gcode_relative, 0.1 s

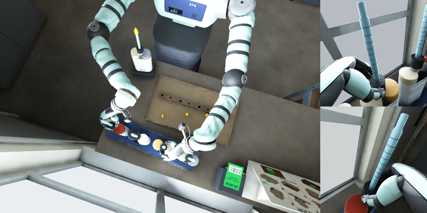R 703 -142 243, 44 16 -88, 35 -94 0, 24, tips 13 20 104, 18 57 105, 3 57 105. L 722 105 242, -11 -56 -82, -98 19 0, 24, tips 13 -21 104, 18 -58 105, 3 -57 105. Base. Camera 721 90 1061, -20 -7 -98, -31 95 0

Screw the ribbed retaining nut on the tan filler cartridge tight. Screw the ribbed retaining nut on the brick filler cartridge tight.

T1 G91 G1 X-0.1 Y0.4 Z0.0 A0.0 B0.0 C0.3 S10.2
T1 M100 (thumb) -0.7 -6.2 1.5
T1 M100 (index) 0.2 3.2 1.0
T1 M100 (middle) -0.1 2.5 1.0
T2 G91 G1 X0.0 Y0.0 Z0.0 A0.0 B0.0 C0.0 S9.1
T2 M100 (thumb) -0.3 9.4 3.3
T2 M100 (index) 0.3 -6.3 1.9
T2 M100 (middle) -0.2 -2.6 1.0
